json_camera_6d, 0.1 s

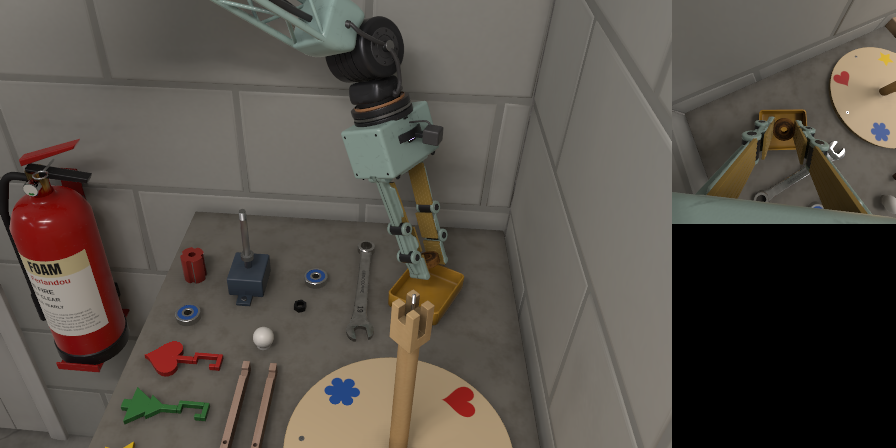R 145 53 1019, 31 89 34, -66 46 -59, 37. Base. Camera 756, 0 -78 -62
{"arm": {"position": [0.145, 0.053, 1.019], "rotation": [0.684, 0.044, -0.728, -0.661, 0.460, -0.593], "gripper": 0.037}, "base": [0.000, 0.000, 0.000]}

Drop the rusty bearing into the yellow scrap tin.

{"arm": {"position": [0.145, 0.061, 1.026], "rotation": [0.683, 0.037, -0.730, -0.656, 0.469, -0.591], "gripper": 0.027}, "base": [0.000, 0.000, 0.000]}
